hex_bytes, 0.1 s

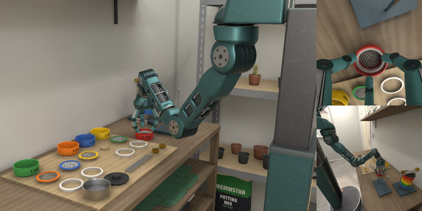R -55 458 1399, 0 100 0, 24 0 -97, 60, tips 0 -38 152, 33 19 153, -33 19 152. Base. Camera 509, 0 25 97, 100 -2 0

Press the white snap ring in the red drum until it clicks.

8027ED7FE800800800B068007E17F380E7FD7E77FD80B7E7800800800
